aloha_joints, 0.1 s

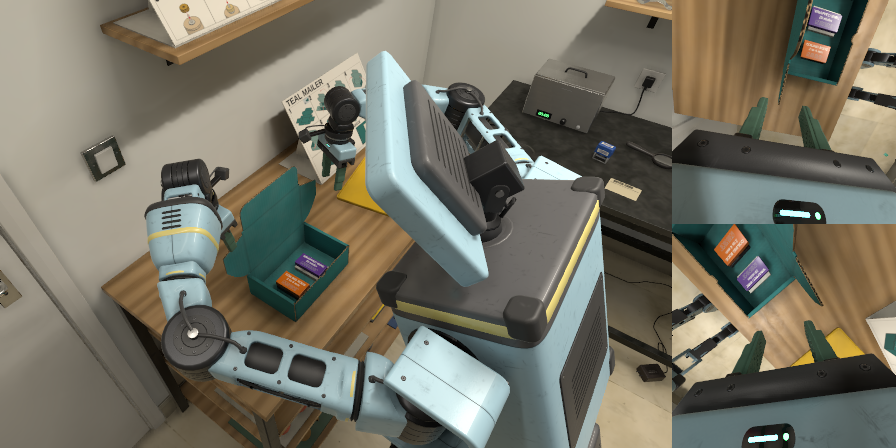R joints 124 41 -88 94 100 -90 -11, 538 -189 1037, 4 13 -99, 91 -42 -2, 55. L joints 120 28 -79 74 99 -95 -42, 593 146 1060, 0 -21 -98, -100 -1 0, 45. Torso joints 422. Base. Camera 1 549 1802, 40 -57 -72, -81 -58 1
[2.093, 0.493, -1.371, 1.291, 1.719, -1.666, -0.730, 0.40, 2.164, 0.708, -1.532, 1.639, 1.750, -1.572, -0.194, 0.50, 0.422, 0.000, 0.000, 0.000]

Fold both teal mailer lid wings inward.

[2.092, 0.493, -1.371, 1.291, 1.719, -1.666, -0.730, 0.40, 2.164, 0.678, -1.500, 1.544, 1.783, -1.614, -0.405, 0.47, 0.422, 0.000, 0.000, 0.000]
